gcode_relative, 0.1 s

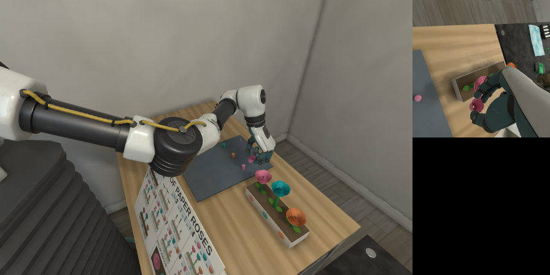R 275 -688 188, -1 36 -93, -42 -85 -32, 21, tips 15 27 124, 24 63 126, 6 63 125, -10 41 64, -21 39 58. Base. Camera -237 -586 697, 77 10 -63, 9 -99 -5

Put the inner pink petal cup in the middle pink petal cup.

G91 G1 X-6.1 Y-5.7 Z4.9 A-3.1 B0.8 C-5.6 S20.3
